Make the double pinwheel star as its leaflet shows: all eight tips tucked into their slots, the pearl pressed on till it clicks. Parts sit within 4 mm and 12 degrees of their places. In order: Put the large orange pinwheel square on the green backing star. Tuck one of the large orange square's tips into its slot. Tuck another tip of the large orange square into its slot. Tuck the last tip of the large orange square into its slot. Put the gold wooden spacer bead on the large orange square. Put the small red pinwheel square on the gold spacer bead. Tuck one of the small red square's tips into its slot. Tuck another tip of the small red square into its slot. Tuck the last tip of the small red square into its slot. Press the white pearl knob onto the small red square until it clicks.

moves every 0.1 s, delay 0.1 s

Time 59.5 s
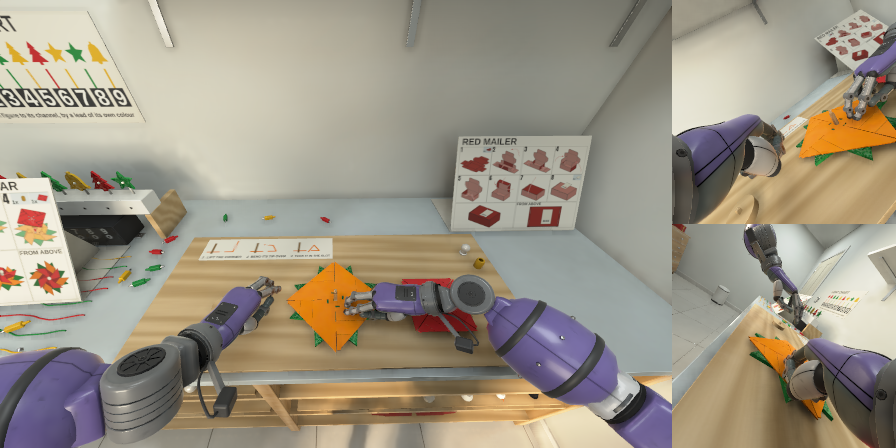C541 R520626315465593511410463522015t527578596i524607624m506609624r490540566e601584247 L462612309514593534477536410013t527422596i524394624m507394625r490460566e380557247 E500541

Ri500499500 L500527501501498504500
L500527500
L502524500500499501500e507512503
L505514501
L507504502
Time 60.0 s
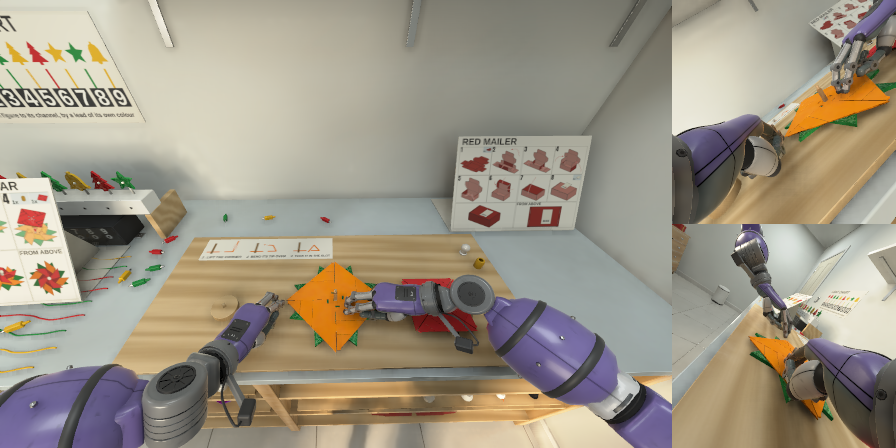C541 R521626315465593511410463522015t527578596i524608623m506610624r490540566e601584247 L463626309508593535477536409013t527422596i524394624m507394625r490460566e385566248 E500541

L506496501500500499500
L506491500500499498500
L510487499499495498500
L517487498499490499500
L527492498499487500500
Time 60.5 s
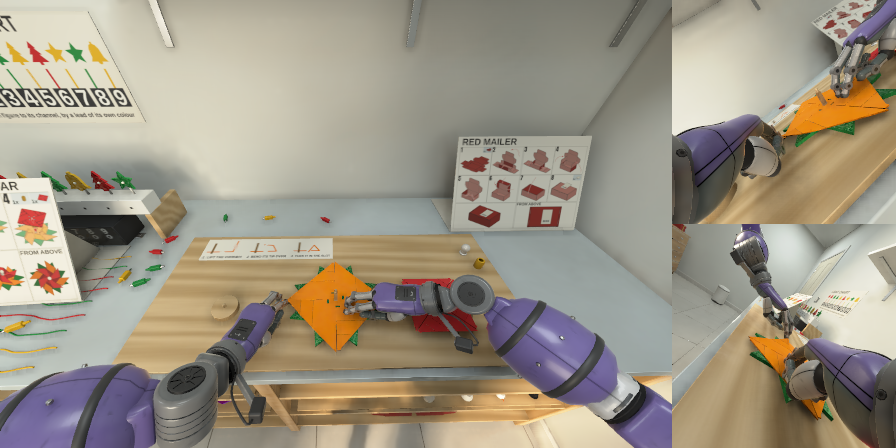C541 R521626315465593511410463522015t527578596i524608623m506609624r490540566e601584247 L466624309508593535482536408012t527422596i521395624m507394625r490460566e387568250 E500541

L533499498499486500500e540539521
L527504499499486500500
L517506499499487501500
L498509498499492503500
Ri500499501 L484511498499497504500
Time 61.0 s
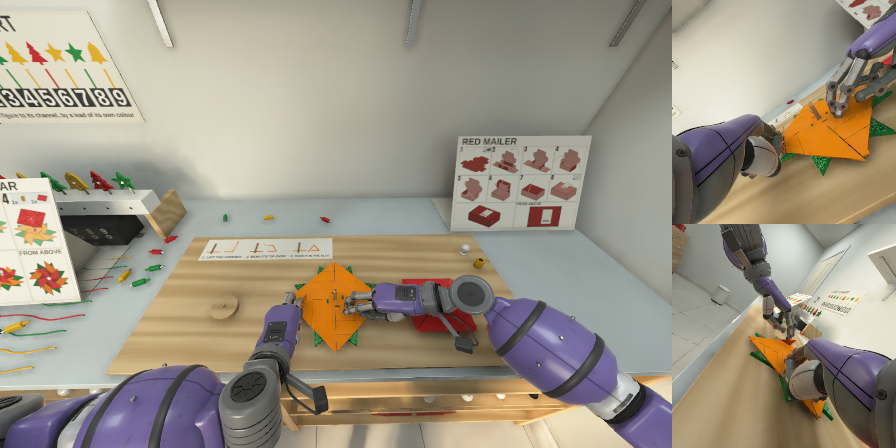C541 R520626315465593511410463522015t527578596i524608623m506610624r490540566e601584247 L478624308500594535505535406013t527422596i523394624m507394625r490460566e404585257 E500541

Rm499493502 L488509499
L501505501
L510501502
L510499502
Rm500493502 L507495502500500496500
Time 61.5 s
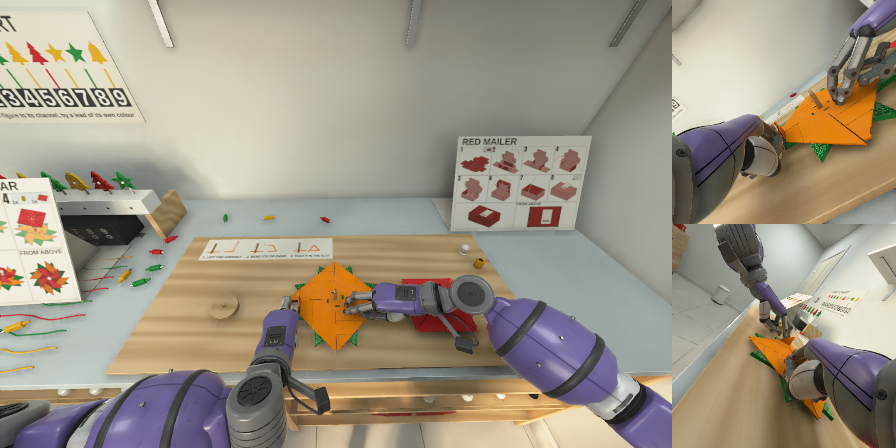C541 R520626315465593510410463522015t527578596i524608623m506610624r490540566e601584247 L476627308496594534507534406013t527422596i523394624m506394625r490460566e404586256 E500541

L504490501500501492500e494495501
L506487500500502489500e491492500
L510485500501502487500e491493498
L513487500501502487500e495497498
L514491500500502489500
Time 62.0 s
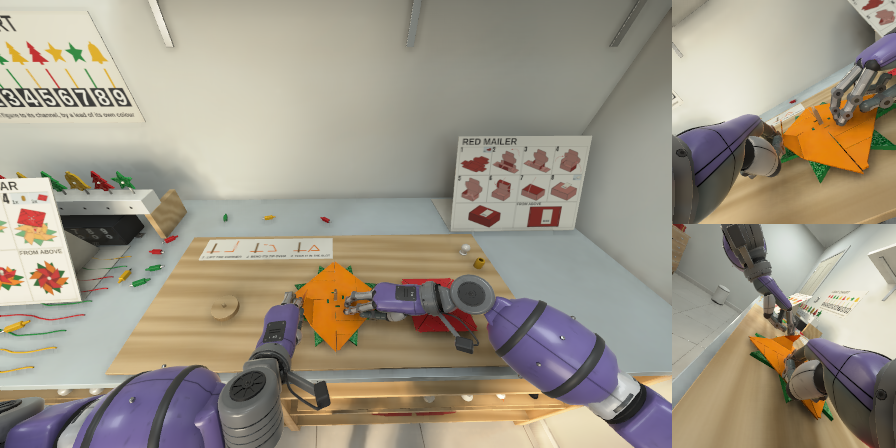C541 R521626315465593511410463522015t527578596i524608623m506609624r490540566e601584247 L480622308510593535511534406013t527422596i522394624m507394625r490460566e402584256 E500541

L516494501500502491500
L518496501501503491500
L518498501
L516500501501502499500
L511503501500501504500
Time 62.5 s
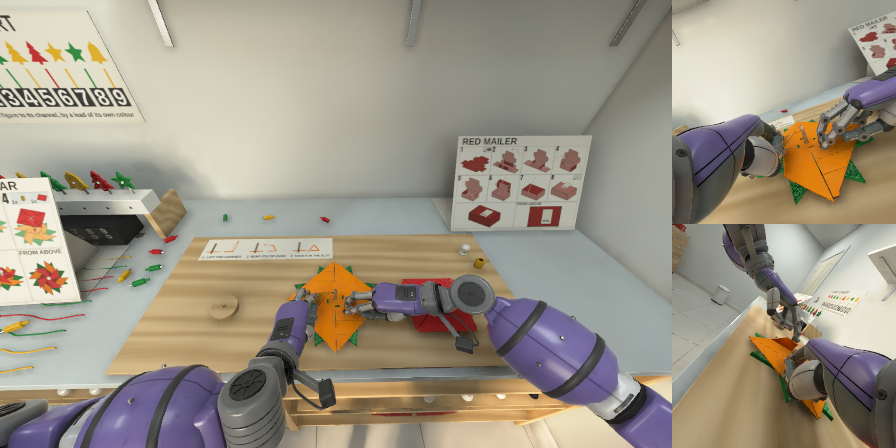C541 R521626315465593511410463522015t527578596i524608623m506610624r490540566e601584247 L489618308526590535513532406013t527422596i523393624m507394625r490460566e405586256 E500541

L506506501500500507500
L503508501500500510500e512504509
L501510500500501512500
L498507500499501511500
L496505500498500510500i500502501
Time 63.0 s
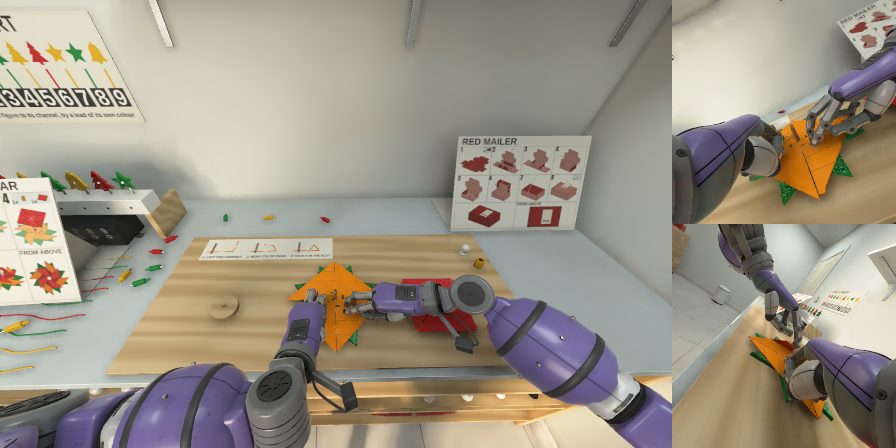C541 R521626315465593511410463522015t527578596i524608623m506610624r490540566e601584247 L492620308514592536508535407015t527422596i524392623m506392625r490460566e411589259 E500541

L494504501498500507500i500504502
L494502501498500505500i498503501
L494501500i498502501
L495501500
L495502501499499500500
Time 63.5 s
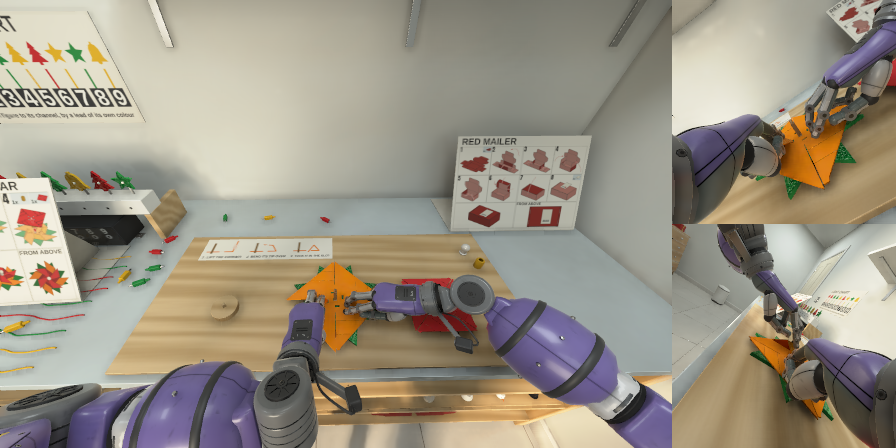C541 R520626315465593511410463522016t527578596i524608623m506610624r490540566e601584247 L489621308503594535503535406014t527422596i526392623m507394625r490460566e413590261 E500541

hold
L497502501
hold
L498502501
L501503501
L504502502
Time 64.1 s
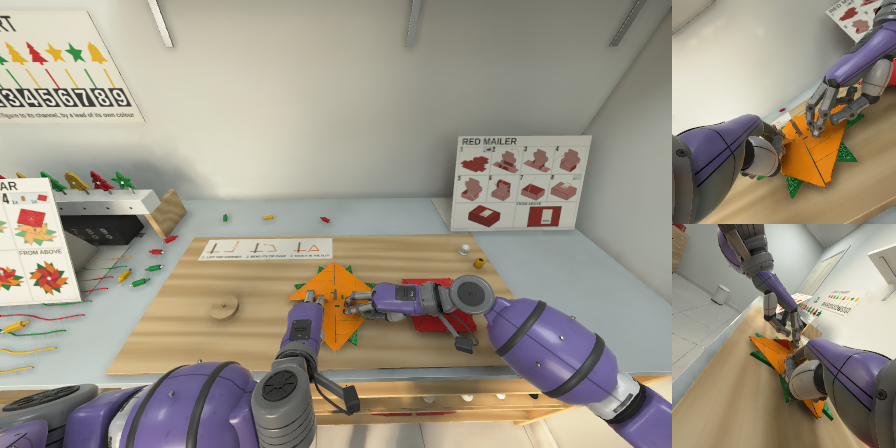C541 R520626315465593510410463522016t527578596i524608623m506610624r490540566e601584247 L489621308503594535503535406014t527422596i527392623m507394625r490460566e412589261 E500541

L503493501
L501484504500502500500e499494509
L497482516502512500500e479478511
L493487529504523500500e462464508
Ri500499500m500492502 L491494536505529499500e456458503
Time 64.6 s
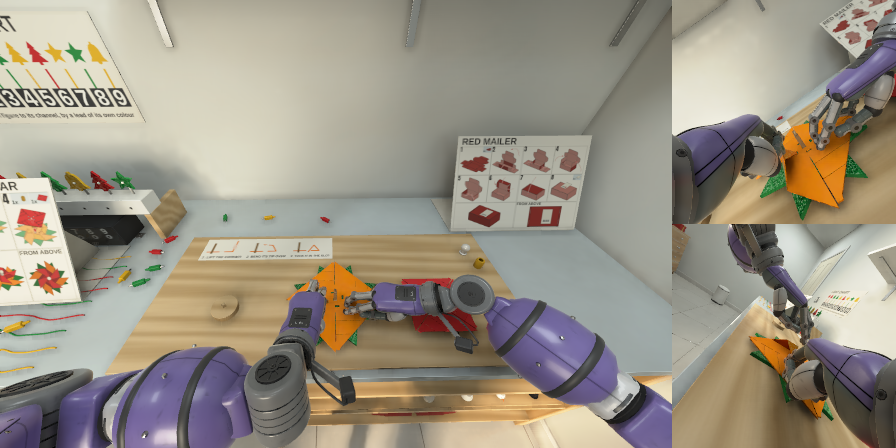C541 R520626315465593510410463522016t527578596i524608623m506610624r490540566e600584247 L490615313507593536492537407013t527422596i524394624m507394625r490460566e410586264 E500541

L491500539505532499500e461457501
L491502540503533500500e471458505
L490502540502533501500e481458513
L491501536500530501500e491460520
L493500532499526502500
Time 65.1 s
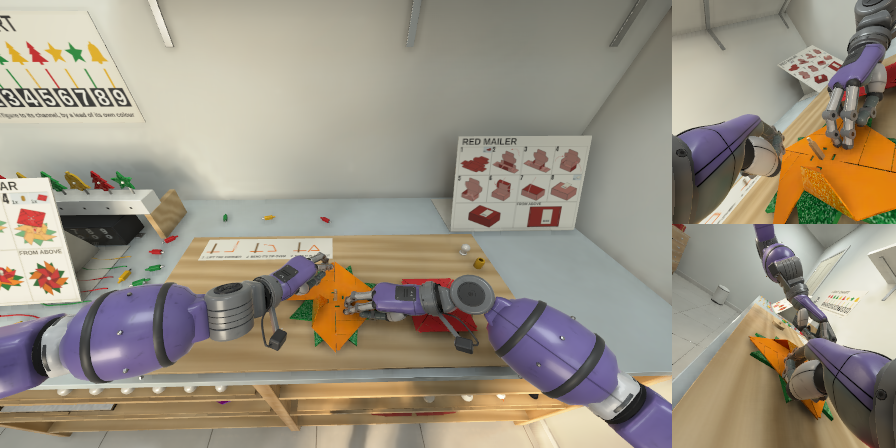C541 R520626315465593511410463522015t527578596i524608623m506610624r490540566e601584247 L486616332526591532443541429013t527422596i524394624m507394625r490460566e394565268 E500541

L496500530498523502500
L495501530498522502500
L493501530498520503500
L492503530498518504500e541460537
L495509525498513504500e535486525
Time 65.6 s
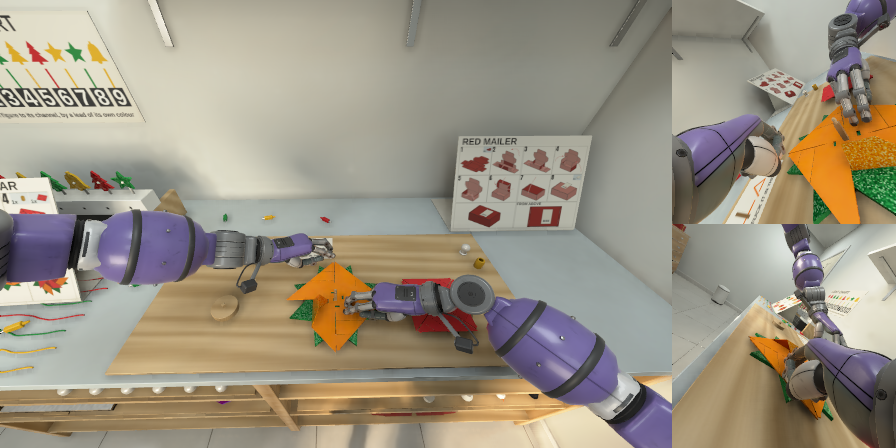C541 R520626315465593511410463522015t527578596i524608623m506610624r490540566e601584247 L484616347532593518417537458013t527422596i524394624m507394625r490460566e403538287 E500541

L497516517498508503500e526505516
L499514510499504501500e515510508
L500508505e506507502
Le501503500
L500502500
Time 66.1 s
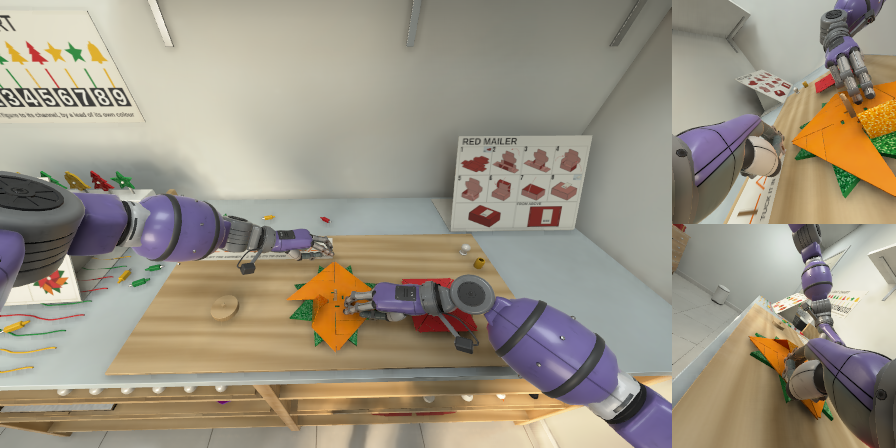C541 R520626315465593511410463522015t527578596i524608623m506610624r490540566e601584247 L483621354531594513412533466013t527422596i524394624m507394625r490460566e415537295 E500541

hold
hold
L500510500
L500519499499500500500
L500516495
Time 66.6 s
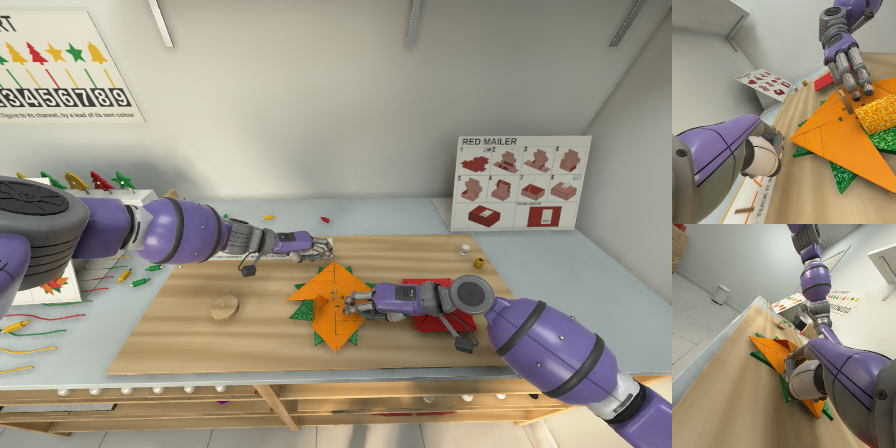C541 R520626315465593511410463522016t527578596i524608623m506610624r490540566e601584247 L483624354531594512412533466013t527422596i524394624m507394625r490460566e415539295 E500541

L500504493
Rm499492502 L500496494499500501500
L500491496498501500500
L500488495499502500500
L500488491499504500500
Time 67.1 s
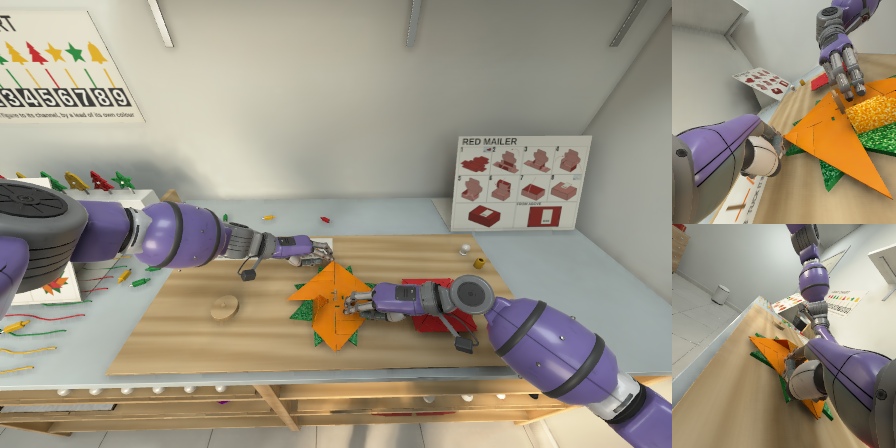C541 R520626315465593510410463522015t527578596i524608623m506610624r490540566e601584247 L483624351531595511412532465013t527422596i522393624m507394625r490460566e415539295 E500541

L500493484500505500500
L500500477500505500500
L499506481500505500500
L499508493500504500500
Ri501499501 L498511509501503500500
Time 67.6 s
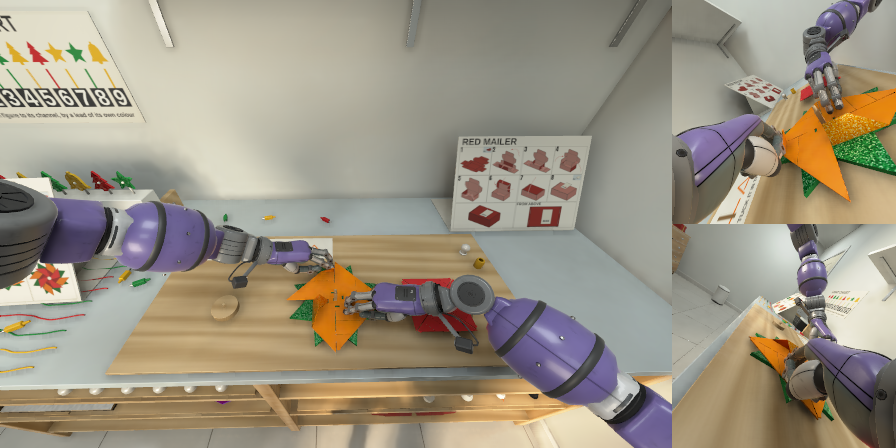C541 R520626315465593511410463522015t527578596i524608623m506610624r490540566e601584247 L482623343532594509410533472013t527422596i523393624m507394625r490460566e411536293 E500541

L498512520503502500500e510518504
L499510513e505516501
Ri500499500m500492502 L500505499
L501501491
L502499490
